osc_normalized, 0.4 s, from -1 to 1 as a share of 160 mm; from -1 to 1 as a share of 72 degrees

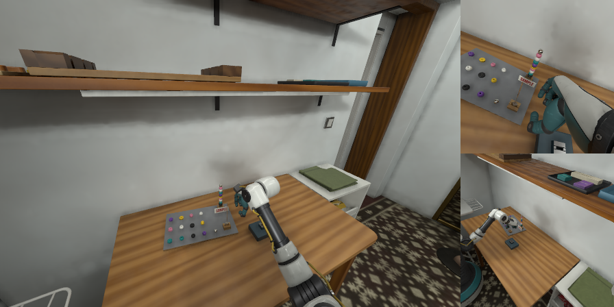R 576 -355 106, 5 25 -97, 98 -20 0, 21, tips 17 21 107, 17 69 108, 6 44 74, -10 40 66, -21 39 60. Base. Camera 105 -49 628, 80 -44 -40, -47 -88 3

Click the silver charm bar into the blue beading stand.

[0.040, 0.043, -0.185, 0.000, 0.000, 0.000, 0.68, 0.001, -0.007, -0.007, 0.000, 0.002, -0.001, 0.006, -0.001, 0.000, 0.000, 0.004, 0.000, 0.002, -0.001, -0.008, 0.000, 0.000, 0.000]
